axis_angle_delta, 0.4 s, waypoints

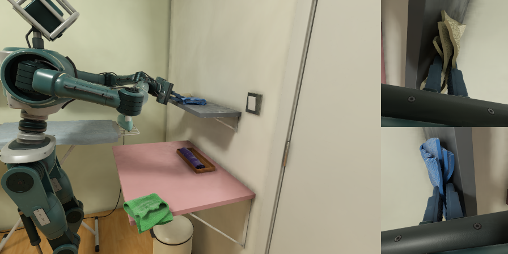R 641 -49 342, 95 0 -31, -31 -1 -95, 8. L 651 118 348, 93 0 -37, 37 0 93, 11. Base. Camera 220 -1094 490, 41 88 -26, 91 -40 7

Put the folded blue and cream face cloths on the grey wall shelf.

right position: 1.0 0.0 0.0; rotation: 0.04 0.98 0.22 0.1; gripper: 0.6
left position: 0.0 0.0 0.0; rotation: 0.06 0.98 -0.17 0.1; gripper: 0.9
